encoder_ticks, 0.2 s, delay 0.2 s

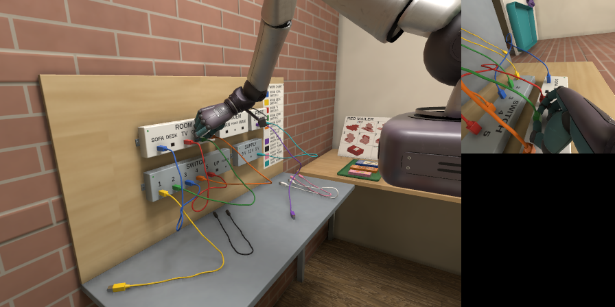R joints 0 57 -26 84 -82 -67 -6, 685 -29 1119, 71 6 -70, -4 100 5, 3, tips 17 34 107, 19 59 109, 7 45 63, -10 43 56, -22 41 51. Torso joints 908. Base. Camera 81 568 1278, 61 -76 -24, -79 -62 -4
2053,2698,1752,3005,1115,1284,1981,3,17,34,107,19,59,109,7,45,63,-10,43,56,-22,41,51,908,0,0,2048

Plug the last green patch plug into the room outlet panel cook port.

2048,2692,1750,3019,1121,1294,1970,11,18,28,107,18,65,109,7,45,63,-10,44,55,-21,41,52,908,0,0,2048
